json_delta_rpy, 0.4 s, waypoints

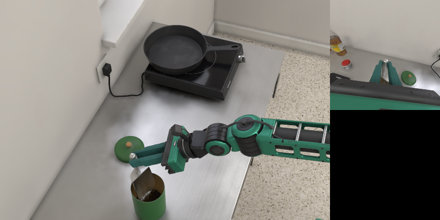R 925 20 256, 84 19 -51, 19 -98 -6, 21. Camera 538 654 1377, 26 -58 -77, -93 -37 -4

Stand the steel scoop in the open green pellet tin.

{"arm": {"position": {"x": -4.1, "y": 1.0, "z": -30.2}, "rotation": {"roll": 0.0, "pitch": 0.1, "yaw": 0.0}, "grip": 0.09}}
